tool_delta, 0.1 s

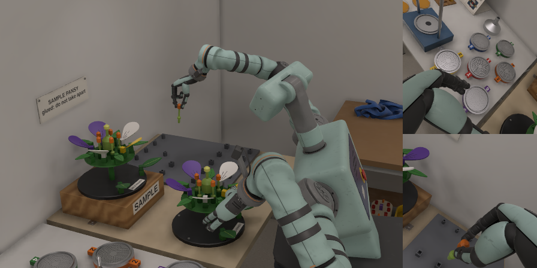R -96 656 1728, -13 97 -22, -88 -1 47, 4, tips 13 26 105, 14 49 106, 6 37 58. L 26 642 1041, -17 48 86, 64 -62 46, 81, tips 13 10 103, 18 -89 104, 3 -89 105. Base. Camera 1680, -1 41 91, 100 3 0

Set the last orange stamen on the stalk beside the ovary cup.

R543458506506501483496t500504499i501495499m500500500 L500500500 B500500500
